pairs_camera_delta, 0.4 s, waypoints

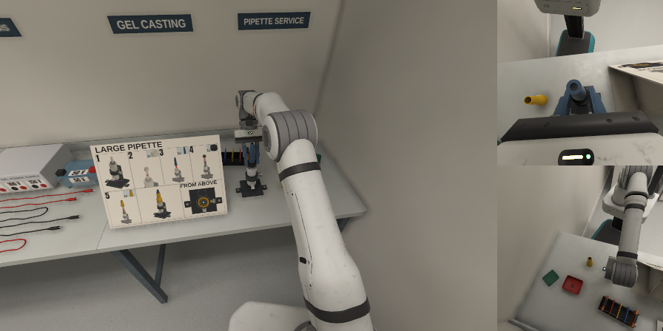R 12 -15 778, 8 99 15, -99 10 -10, 32. Camera 670, 0 -74 -67

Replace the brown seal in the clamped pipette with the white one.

position x=+0 y=+1 z=+0 rotation rx=+0.0 ry=+32.0 rz=+29.9 grip=-32
